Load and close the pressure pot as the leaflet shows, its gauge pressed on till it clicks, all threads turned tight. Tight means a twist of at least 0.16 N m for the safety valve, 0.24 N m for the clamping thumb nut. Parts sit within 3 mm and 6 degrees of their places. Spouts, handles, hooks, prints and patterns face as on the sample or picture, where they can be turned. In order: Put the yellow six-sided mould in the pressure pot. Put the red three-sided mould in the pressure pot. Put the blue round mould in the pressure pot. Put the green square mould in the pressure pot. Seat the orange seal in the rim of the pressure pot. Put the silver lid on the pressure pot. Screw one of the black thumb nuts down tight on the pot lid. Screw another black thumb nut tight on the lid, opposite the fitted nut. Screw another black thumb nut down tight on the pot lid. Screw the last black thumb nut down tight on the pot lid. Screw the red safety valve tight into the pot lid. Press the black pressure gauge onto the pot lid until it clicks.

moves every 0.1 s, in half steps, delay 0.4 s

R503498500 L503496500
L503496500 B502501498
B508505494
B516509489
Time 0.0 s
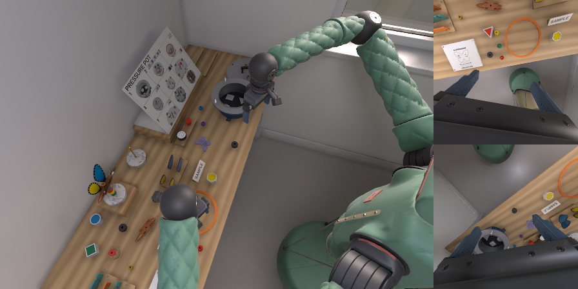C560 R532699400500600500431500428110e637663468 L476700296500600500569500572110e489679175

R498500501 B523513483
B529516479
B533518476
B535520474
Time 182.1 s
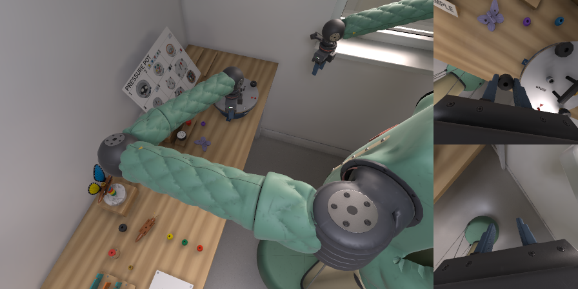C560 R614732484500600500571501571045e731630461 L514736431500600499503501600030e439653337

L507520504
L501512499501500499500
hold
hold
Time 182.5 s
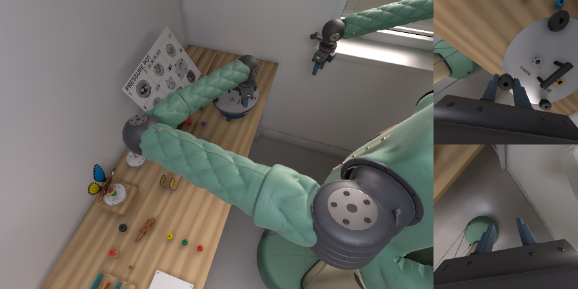C560 R614732484500600500571501571045e731630461 L526738443499600499487501599030e446657348

hold
hold
L499498496
L497496494
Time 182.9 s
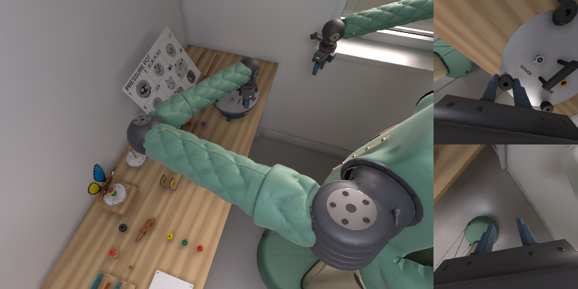C560 R614731484500600500571500571045e731630461 L527741443500600500487500599030e447658349

hold
hold
hold
hold
hold
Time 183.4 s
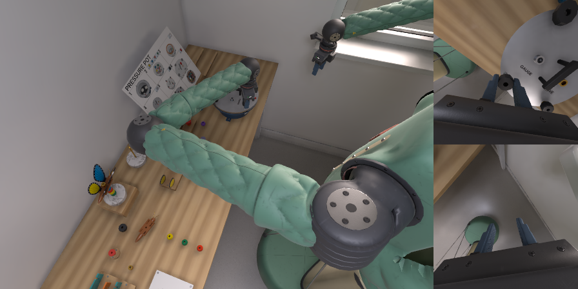C560 R614732484500600500571501571045e731630461 L526741443500600500487500599030e447658348

hold
L499500499
L497504497
L499508496
L500508497
L500508497
L500508497
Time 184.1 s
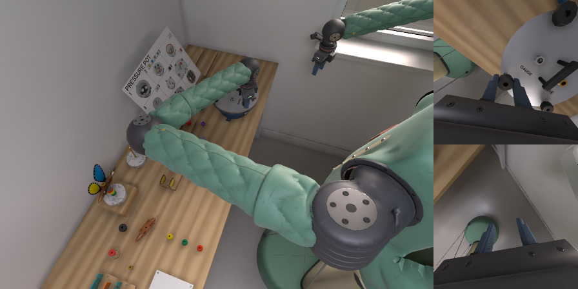C560 R614731484500600500571501571045e731630461 L526741443500600500487500599030e447658348

L500508497
L500508497
L500506497
hold
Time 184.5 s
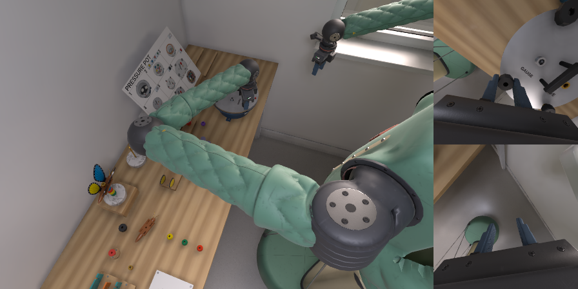C560 R614731484500600500571501571045e731630461 L526743443500600500487500599030e447660348

hold
L500500497500546500500e506488514
L500500497500590500500
L500500497500608500500e506474520
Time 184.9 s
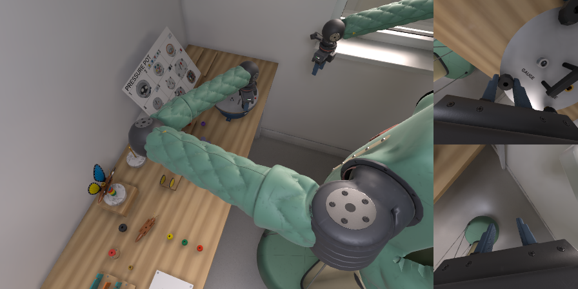C560 R614731484500600500571500571045e731630461 L526745443500600500487500599030e447661348

L500500497500612500500
L500502497500610500500e507480518
L500502497500610500500
L500502497500612500500e509480520
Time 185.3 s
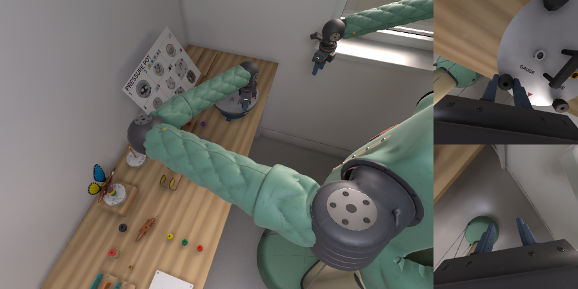C560 R614731484500600500571501571045e731630461 L526745443500600500528500596030e447656350

L500502497500612500500
L500502497500610500500e510478521
L500502497500612500500
L500502497500610500500
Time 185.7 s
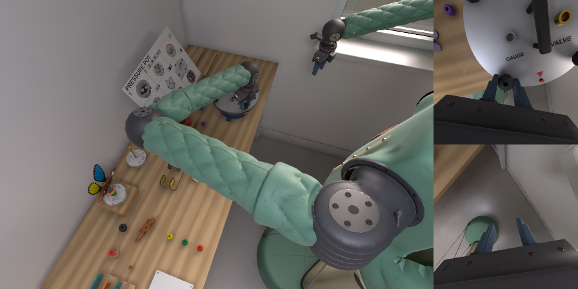C560 R614731484500600500571501571045e730630461 L526745443500600500589500545030e447651352

L500502497500610500500e510484518
L500502497500612500500
L500502497500612500500
L500502497500612500500e509490514
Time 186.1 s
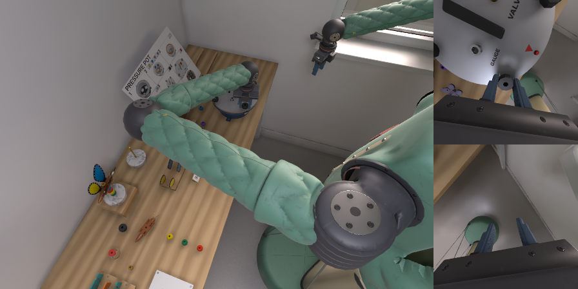C560 R614731484500600500571500571045e730630461 L526745443500600500594500466030e448646354

L500502497500610500500
L500502497500612500500e510488515
L500502497500612500500e510488515
L500502497500612500500
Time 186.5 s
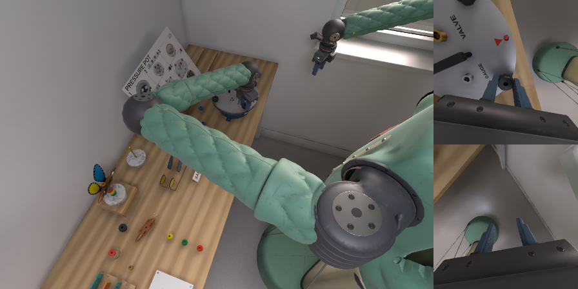C560 R614732484500600500571501571045e730630461 L526745443500600500541500409030e448641356

L500502497500610500500e512490517
L500502497500612500500
L500502497500610500500e512492517
Re490500507 L500502497500610500500
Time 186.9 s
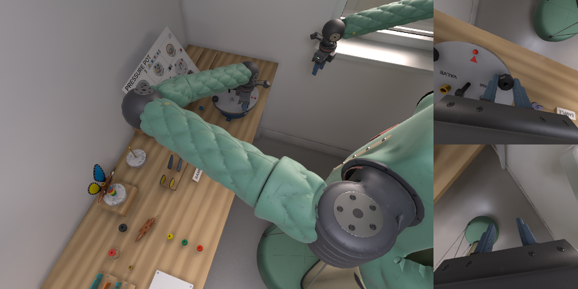C560 R614732484500600500571500571045e730630461 L526745443500600500462500408030e449637357

L500502497500612500500
L500502497500610500500
L500502497500602500500e510504513
L500502497500566500500
